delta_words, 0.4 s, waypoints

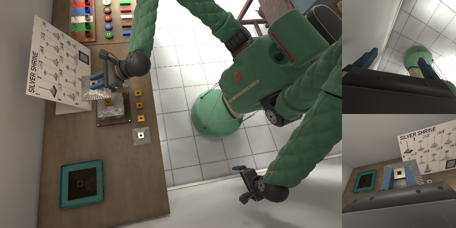R -256 566 299, -88 46 -15, -16 1 99, 29. L 393 750 -82, 0 100 0, -38 0 93, 110. Base. Camera 880, 8 95 30, 100 -9 0

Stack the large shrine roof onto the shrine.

R down 102 close 29 L right 0 B500500500
